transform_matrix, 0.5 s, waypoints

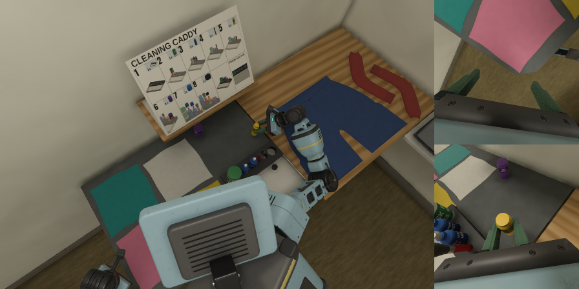R 317 -610 118, 63 34 -70, 48 -88 1, 27. L 435 201 184, 0 0 -100, -100 0 0, 110. Base. Camera 188 -29 1210, 21 -35 -92, -86 -52 0
right matrix: 0.613 0.479 0.628 0.317 0.339 -0.878 0.338 -0.610 0.713 0.006 -0.701 0.118; gripper: 0.027
left matrix: -0.001 -1.000 0.002 0.435 -1.000 0.001 0.000 0.201 0.000 -0.002 -1.000 0.184; gripper: 0.110
base: 0.000 0.000 0.000

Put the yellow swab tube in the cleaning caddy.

right matrix: 0.396 0.824 0.404 0.239 0.582 -0.566 0.584 -0.554 0.710 0.003 -0.704 0.110; gripper: 0.023
